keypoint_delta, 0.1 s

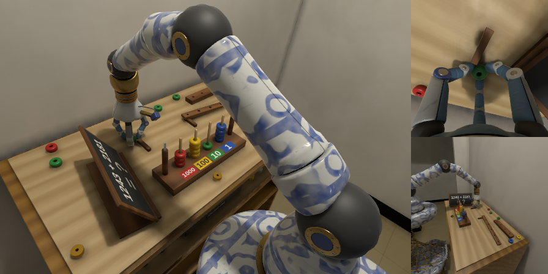R -185 545 615, 0 100 0, -76 0 -64, 27, tips 0 -21 147, 17 10 147, -20 12 147. Base. Camera 570, 6 64 76, 100 -10 0

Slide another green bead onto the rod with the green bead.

R500500500488500490512500510t500511495i487492493m514492493
